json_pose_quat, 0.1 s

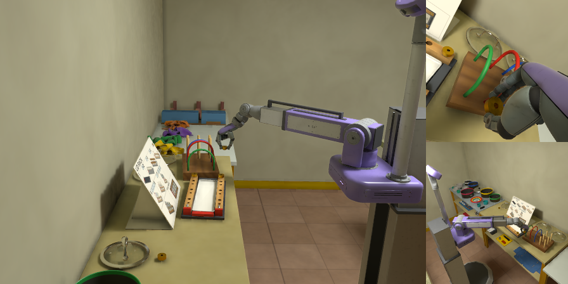R 603 -411 1009, 0 -1 -100, 97 -24 0, 23, tips 15 27 122, 24 65 123, 6 66 123, -8 28 65, -17 31 57. Base. Camera 713 1623 1659, -2 -96 -29, -100 2 2
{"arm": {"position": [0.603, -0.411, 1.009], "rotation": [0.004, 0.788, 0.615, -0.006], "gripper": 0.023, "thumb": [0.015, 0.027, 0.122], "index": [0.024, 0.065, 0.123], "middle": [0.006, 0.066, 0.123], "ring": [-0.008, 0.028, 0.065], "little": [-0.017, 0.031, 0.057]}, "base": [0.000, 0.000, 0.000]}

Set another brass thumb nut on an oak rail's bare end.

{"arm": {"position": [0.608, -0.344, 1.003], "rotation": [0.002, 0.651, 0.759, -0.002], "gripper": 0.008, "thumb": [0.016, 0.039, 0.119], "index": [0.023, 0.060, 0.122], "middle": [0.006, 0.059, 0.120], "ring": [-0.008, 0.029, 0.064]}}
